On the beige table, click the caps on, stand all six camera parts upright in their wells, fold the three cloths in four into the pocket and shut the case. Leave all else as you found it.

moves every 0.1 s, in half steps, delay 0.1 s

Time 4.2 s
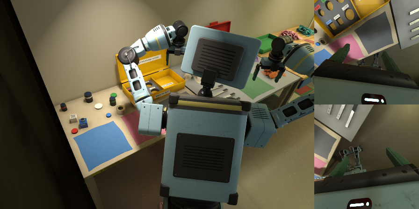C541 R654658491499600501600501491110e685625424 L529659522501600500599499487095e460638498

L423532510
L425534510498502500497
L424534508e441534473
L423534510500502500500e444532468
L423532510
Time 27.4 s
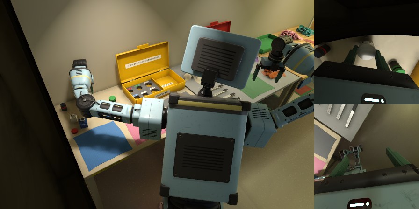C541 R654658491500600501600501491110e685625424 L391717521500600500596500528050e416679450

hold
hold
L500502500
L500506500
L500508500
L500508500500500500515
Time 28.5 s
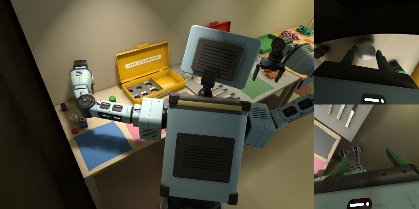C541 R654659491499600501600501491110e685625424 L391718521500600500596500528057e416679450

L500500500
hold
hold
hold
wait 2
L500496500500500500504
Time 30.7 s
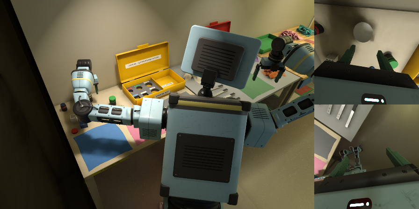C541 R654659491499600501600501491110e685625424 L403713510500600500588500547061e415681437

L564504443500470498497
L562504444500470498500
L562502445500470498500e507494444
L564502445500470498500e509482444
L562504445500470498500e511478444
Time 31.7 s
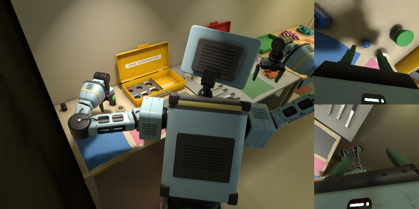C541 R654658491499600501600501491110e685625424 L430717486500600500559500581060e419675410

L502510498
hold
L500502500
hold
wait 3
Le502488498
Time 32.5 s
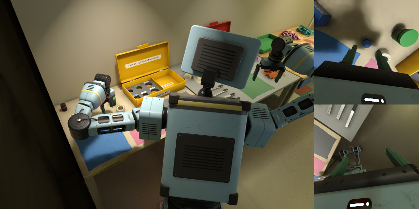C541 R654659491499600501600501491110e685625424 L430718486500600500558500581056e419674410

Le504474499
Le508458497
Le510452496
Le510454498
Le512452498
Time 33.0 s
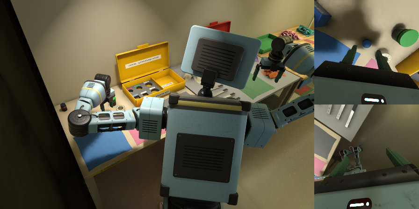C541 R654658491500600501600501491110e685625424 L430718486500600500558500581056e421664409

Le514450500
Le514448502
Le517448503
Le519446505
L498498500e520448509
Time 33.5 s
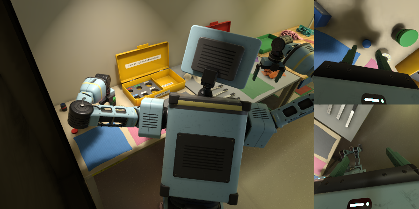C541 R654659491500600501600500491110e685625424 L430718486500600500558500581056e425650410

Le522448511
Le524448512
Le525446516
Le527448518
hold
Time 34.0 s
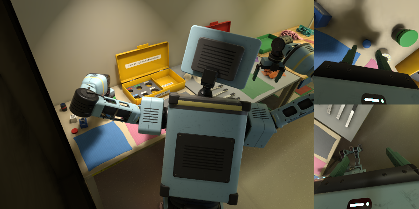C541 R654658491500600501600500491110e685624424 L430718486500600500558500581056e432635414

Le507488505
hold
L500500500
hold
L500500500500500500497
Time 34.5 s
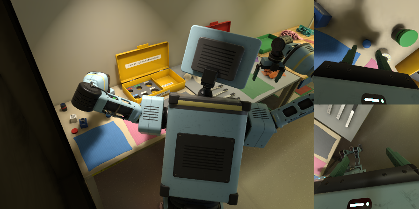C541 R654659491500600501600501491110e685624424 L430718486500600500558500581056e433633414

L500502500
L500506500500500500497
L500512500
L500518500500500500497
L500524500
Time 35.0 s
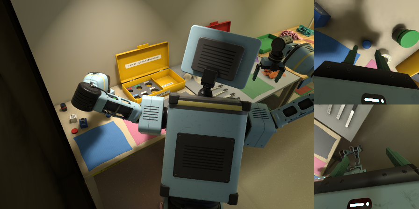C541 R654659491499600501600501491110e685625424 L430721486500600500558500581048e432634415

L502528500
L500530500
L500530500
L500528500
L500526500500500500503
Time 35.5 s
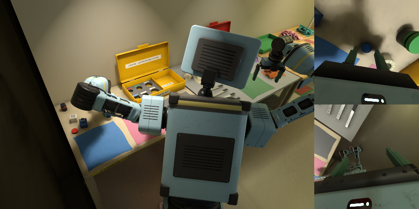C541 R654659491499600501600501491110e685625424 L430729486500600500558500581048e430636418

L500520500
L500512502500500500496
L500506502
L500502500
hold
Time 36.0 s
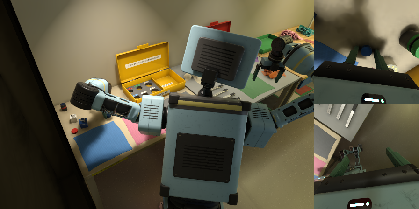C541 R654659491499600501600501491110e685625424 L431732486501600500558500581046e429637420

L500500500500500500460
L500500500500500500460
L500500500500500500468
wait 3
L500494500
L500488500
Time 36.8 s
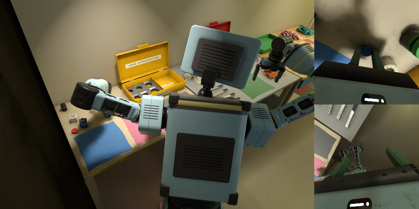C541 R654659491499600501600501491110e685624424 L431732486501600500558500581031e429637419

L498478498500498500500
L495472497500496500500
L489466494500492500500
L482464489500486500500
L473466480500480500500
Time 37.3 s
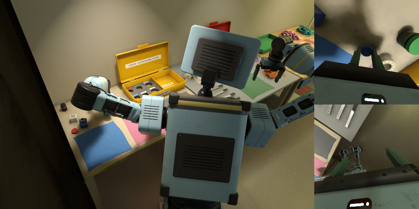C541 R654659491500600501600501491110e685624424 L429724485500600500554500584031e432634415

L466468475500476500500
L461470474500472500500e508508464
L459474472498470500500e502518463
L457480470498470500500e503518467
L459484470500470500500e501518469
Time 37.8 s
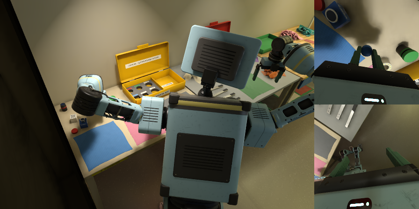C541 R654659491499600501600501491110e685625424 L419716478500600500532500595031e435635406

L459488472500472500500e504510477
L459494472500474500500e506500487
L459498474500474500500e507498491
L457498474500476502500e505498493
L459500472498476502500
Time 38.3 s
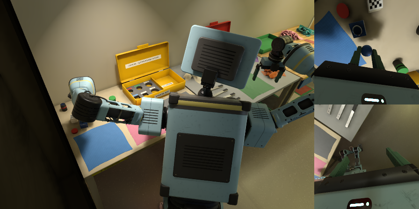C541 R654659491499600501600501491110e685625424 L407714470501600500506500600031e436637402

L461500472498476500500
L466500477500478500500
L471500482500482500500
L480500487500488500500
L489502492500492500500
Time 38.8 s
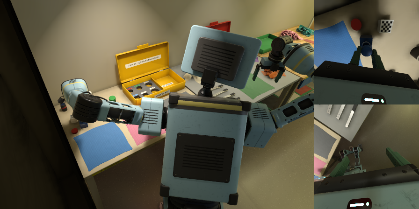C541 R654659491499600501600501491110e685625424 L398714464500600500486500599031e437636401

L493500495
hold
hold
hold
L502502502
L502506502
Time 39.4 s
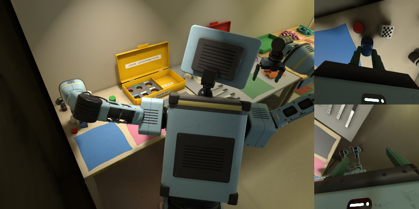C541 R654659491499600501600501491110e685624424 L397714463500600500484500599031e437636401

L502510502
L504512501
L505512503
L505512503
L502510502
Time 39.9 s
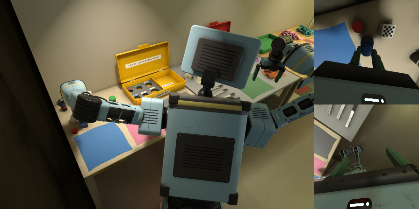C541 R654659491499600501600501491110e685624424 L398717464500600500484500599031e436637401

L500510500
L500510500
L500508500
L500508500
L500508500
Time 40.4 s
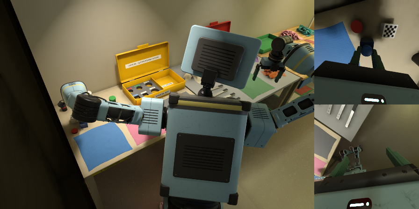C541 R654659491500600501600501491110e685624424 L398719464500600500484500599031e435638402

L500508500
L500510500
L500514500
L500516500
L500516500
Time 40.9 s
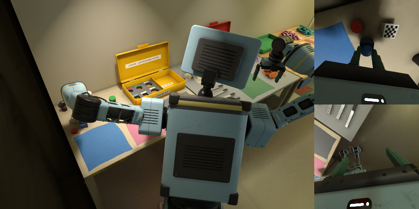C541 R654659491499600501600501491110e685624424 L398720464500600500484500599031e435638402

L500518500
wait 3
L500516500
L500512500
L500508500
L500502500
L500496500
L500492500
L500490500
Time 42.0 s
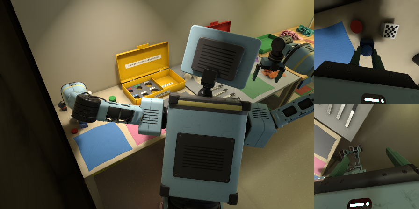C541 R653658491500600501600501491110e685625424 L398720464500600500484500599031e435638402

L500492500
hold
hold
L500498500
hold
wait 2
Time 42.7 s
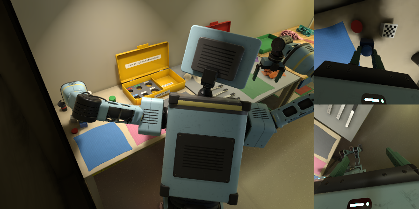C541 R654658491500600501600501491110e685624424 L398719464500600500484500599031e436637402

L500502500
L500506500
L500508500
L500508500500500500515
L500504500500500500508
hold
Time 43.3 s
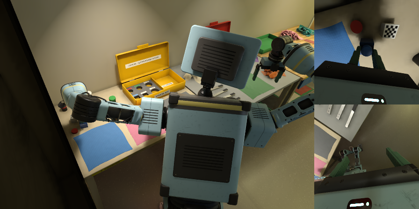C541 R654658491500600501600501491110e685624424 L398720464500600500484500599045e435638402

hold
L500500500500500500509
hold
hold
hold
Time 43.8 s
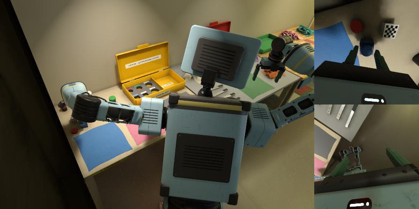C541 R654659491499600501600501491110e685624424 L398720464500600500484500599048e435638402

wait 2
L500496500500500500504
L500484500
L500472500
L500472500
L500478500
